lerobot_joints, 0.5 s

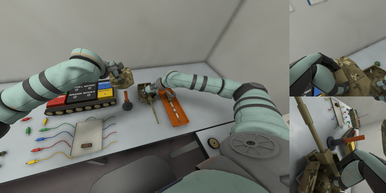R joints 47 74 -49 113 92 -44 -35, 508 -223 851, 44 -5 -90, 13 99 1, 12, tips 10 26 104, 15 50 105, 3 51 105. L joints 81 32 -53 107 71 -92 115, 521 -77 1012, 3 -46 -89, -99 9 -8, 32, tips 12 -17 104, 17 -61 105, 3 -62 105. Torso joints 208. Base. Head -22 43. Camera 157 -32 1322, 55 -27 -79, -37 -93 6
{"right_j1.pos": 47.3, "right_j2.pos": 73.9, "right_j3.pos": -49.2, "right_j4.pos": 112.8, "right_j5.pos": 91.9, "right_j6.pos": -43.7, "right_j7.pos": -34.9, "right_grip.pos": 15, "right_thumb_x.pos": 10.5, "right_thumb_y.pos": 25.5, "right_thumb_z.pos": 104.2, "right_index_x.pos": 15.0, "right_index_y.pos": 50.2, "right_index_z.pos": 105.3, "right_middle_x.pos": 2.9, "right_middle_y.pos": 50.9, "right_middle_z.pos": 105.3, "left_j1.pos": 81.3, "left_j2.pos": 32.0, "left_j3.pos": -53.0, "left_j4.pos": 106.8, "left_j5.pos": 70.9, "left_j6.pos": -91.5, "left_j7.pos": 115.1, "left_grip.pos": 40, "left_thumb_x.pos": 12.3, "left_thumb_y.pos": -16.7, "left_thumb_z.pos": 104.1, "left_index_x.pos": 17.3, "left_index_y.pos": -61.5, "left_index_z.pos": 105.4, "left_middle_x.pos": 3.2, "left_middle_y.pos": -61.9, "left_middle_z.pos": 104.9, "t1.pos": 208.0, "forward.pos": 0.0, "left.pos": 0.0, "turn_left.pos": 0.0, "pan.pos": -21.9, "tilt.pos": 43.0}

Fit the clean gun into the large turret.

{"right_j1.pos": 46.3, "right_j2.pos": 72.6, "right_j3.pos": -49.7, "right_j4.pos": 111.6, "right_j5.pos": 90.6, "right_j6.pos": -42.6, "right_j7.pos": -35.9, "right_grip.pos": 0, "right_thumb_x.pos": 13.0, "right_thumb_y.pos": 48.2, "right_thumb_z.pos": 95.7, "right_index_x.pos": 16.9, "right_index_y.pos": 35.3, "right_index_z.pos": 99.6, "right_middle_x.pos": 3.4, "right_middle_y.pos": 43.8, "right_middle_z.pos": 102.0, "left_j1.pos": 81.4, "left_j2.pos": 32.1, "left_j3.pos": -53.0, "left_j4.pos": 106.9, "left_j5.pos": 70.9, "left_j6.pos": -91.5, "left_j7.pos": 115.1, "left_grip.pos": 22, "left_thumb_x.pos": 15.3, "left_thumb_y.pos": -39.7, "left_thumb_z.pos": 98.1, "left_index_x.pos": 17.4, "left_index_y.pos": -47.0, "left_index_z.pos": 102.2, "left_middle_x.pos": 3.5, "left_middle_y.pos": -54.2, "left_middle_z.pos": 102.7, "t1.pos": 208.1, "forward.pos": 0.0, "left.pos": 0.0, "turn_left.pos": 0.0, "pan.pos": -21.9, "tilt.pos": 43.0}
